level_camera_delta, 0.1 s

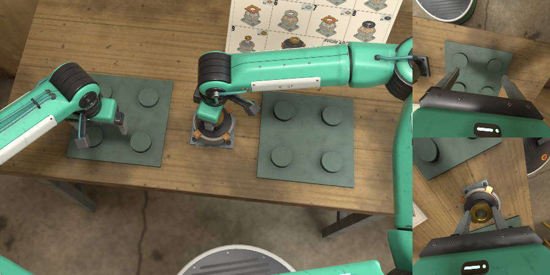R 16 947 400, -1 100 0, -33 -1 -94, 50. L -252 927 363, 0 100 -1, -99 0 12, 102. Camera 1049, 0 94 34, 100 0 0

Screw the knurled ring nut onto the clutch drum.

R500502500500500500490 L500500500
